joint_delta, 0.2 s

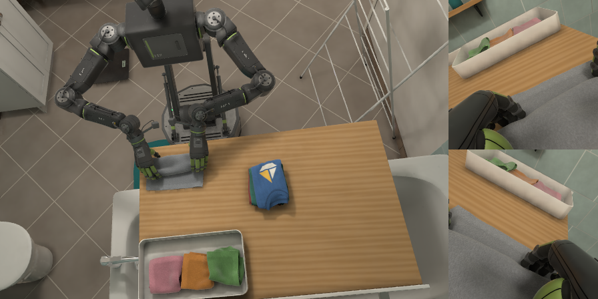R joints 77 43 -87 107 41 -60 78, 548 -99 873, 10 23 -97, 99 4 11, 81, tips 15 -2 125, 21 93 126, 4 96 126, -12 96 122, -27 91 108. L joints 68 34 -75 108 35 -73 79, 538 57 875, 11 -23 -97, -99 -3 -11, 77, tips 15 -2 125, 21 -93 126, 4 -96 126, -12 -96 122, -28 -94 107. Torso joints 361. Base. Camera 1077 297 2248, -38 -7 -92, 8 99 -11

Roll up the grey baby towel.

R499501500503498498502482t500509500i500490500m500489500r500489500l500488500 L498501499506495497504485t500492499i500509500m500511500r500511500l500511501 B500500500
